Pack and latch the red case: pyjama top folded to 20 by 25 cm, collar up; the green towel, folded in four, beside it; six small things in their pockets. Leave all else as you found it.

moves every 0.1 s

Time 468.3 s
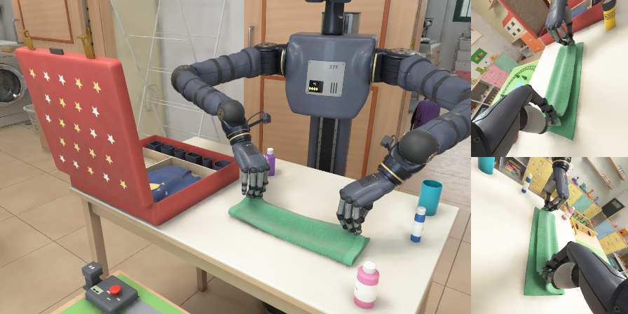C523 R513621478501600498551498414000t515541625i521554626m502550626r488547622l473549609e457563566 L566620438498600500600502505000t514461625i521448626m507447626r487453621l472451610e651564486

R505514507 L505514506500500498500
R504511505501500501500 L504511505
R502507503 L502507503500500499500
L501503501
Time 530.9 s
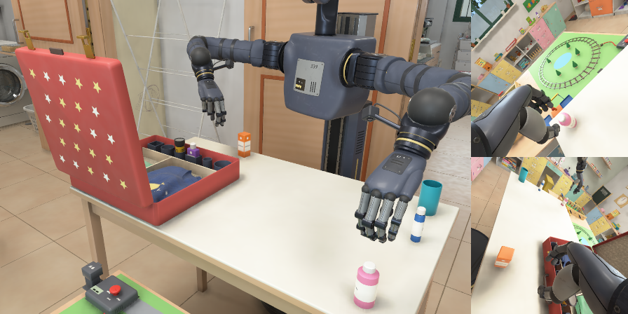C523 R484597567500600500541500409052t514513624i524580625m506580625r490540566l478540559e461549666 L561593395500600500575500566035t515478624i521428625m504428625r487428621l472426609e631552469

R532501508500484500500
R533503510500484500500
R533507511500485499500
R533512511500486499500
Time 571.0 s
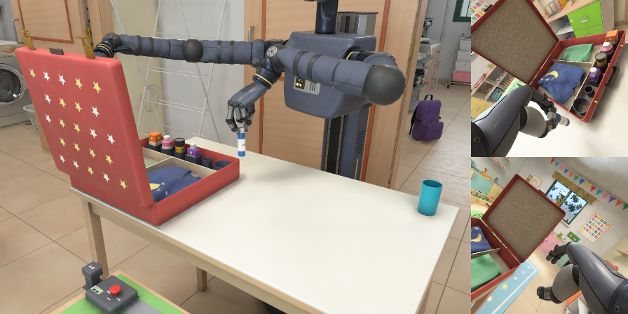C523 R378568566488587452478451416057t515511625i523582625m507583625r490541566l479539559e456550645 L501588517500600500592500539010t515466624i524443626m507440625r490457556l478459551e583547468

L465500526500504500500e459496515
L465501526500504500500
L464501526500503501500
L465504526500503501500i499505498m499506497
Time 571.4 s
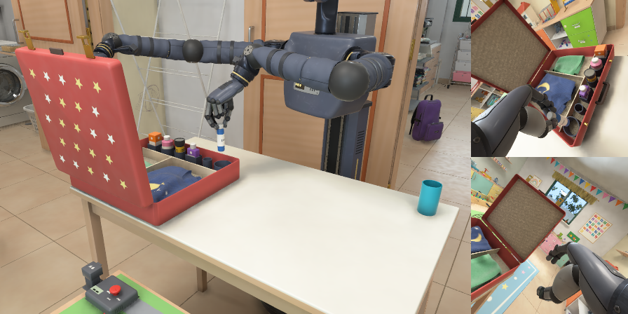C523 R378568566488587452478451416057t515511625i523582625m507583625r490541566l479539559e456550645 L485588528500600499594500534010t515466624i524443626m507440625r490457556l478459551e565546476

L468510525500503500500t501489497i499506498
L475514519500502500500t501487496m499507497
L486515511501501501500
L494511504t501489497m500506498e496503503
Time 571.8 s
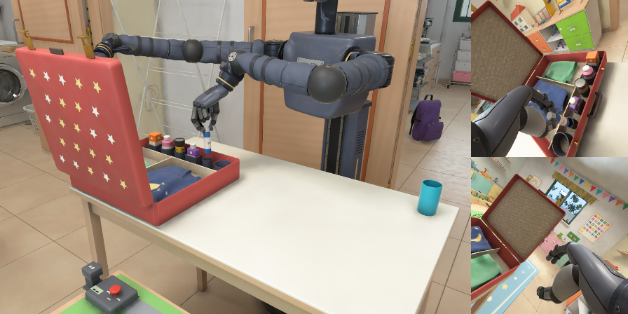C523 R378568566488587452478451416057t515511625i523582625m507583625r490541566l479539559e456550645 L476594535500600500595500532009t515466624i524443626m506440625r490457556l478459551e555549483

L499506501t501491497i499504498m500505498e499499501
Le500499500
Lt501491498
hold
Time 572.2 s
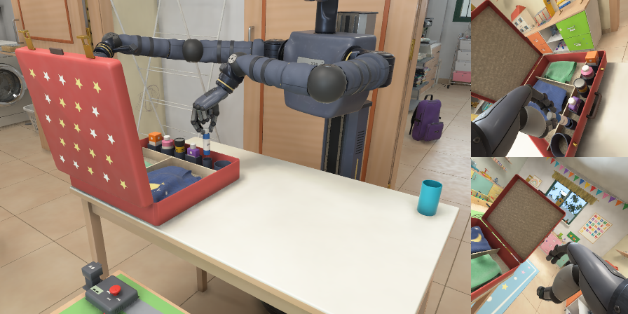C523 R378568566488587452478451416057t515511625i523582625m507583625r490541566l479539559e456550645 L476595536500600500595500532010t516466624i524443625m506440625r490457556l478459551e554549483

L501501499
L501503499
L500505500
L500505500
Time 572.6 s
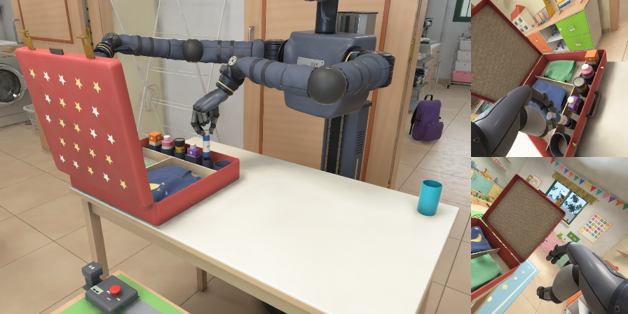C523 R379568566488587452478451416057t515511625i523582625m507583625r490541566l479539559e456550645 L476597535500600500595500532010t516466625i524443625m506440625r490457556l478459551e554550483

L500505500
L500505500
L500506500
L501506500
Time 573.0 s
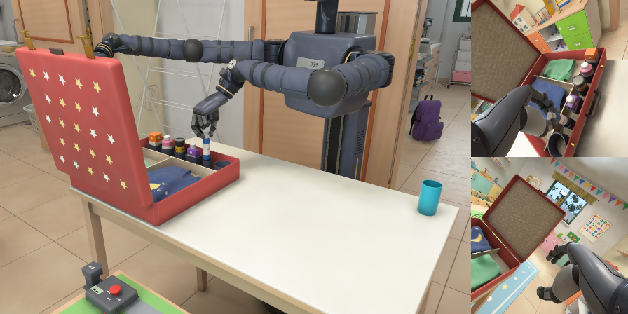C523 R378568566488587452478451416057t515511625i523582625m507583625r490541566l479539559e456550645 L476599535500600500595500532010t516466625i524443625m506440625r490457556l478459551e554551483

L501505500t499491497
L500507500t500489497i499505499
L500500500t500488496m500506498
Lt500487496
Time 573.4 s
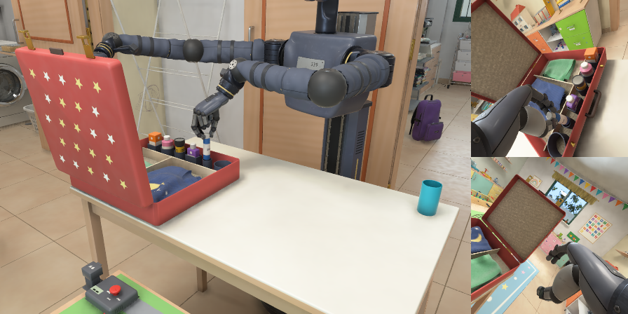C523 R379568566488587452478451416057t515511625i523582625m507583625r490541566l479539559e456550645 L476599535500600500595500532009t515466624i524443625m506440625r490457556l478459551e554552483

Li499505498
hold
hold
hold
